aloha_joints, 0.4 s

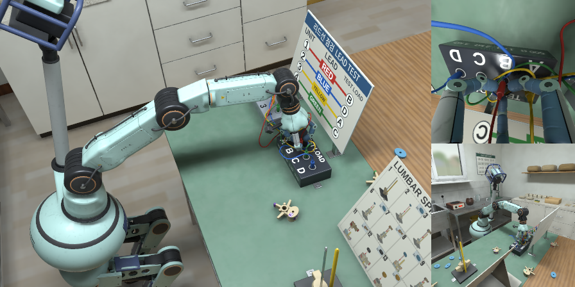R joints 9 40 40 -7 76 -72, 683 -141 68, 15 -18 -97, 44 89 -9, 21, tips 0 -18 133, 15 9 133, -19 9 132. Torso joints 51. Base. Camera 178 -1123 1322, 15 65 -74, 94 -32 -10
[0.160, 0.707, 0.701, -0.118, 1.321, -1.251, 0.15, 0.000, -0.018, 0.133, 0.015, 0.009, 0.133, -0.019, 0.009, 0.132, 0.051, 0.000, 0.000, 0.000]

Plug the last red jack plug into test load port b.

[0.185, 0.857, 0.388, -0.048, 1.551, -1.298, 0.14, 0.000, -0.018, 0.133, 0.015, 0.009, 0.133, -0.015, 0.009, 0.133, 0.051, 0.000, 0.000, 0.000]
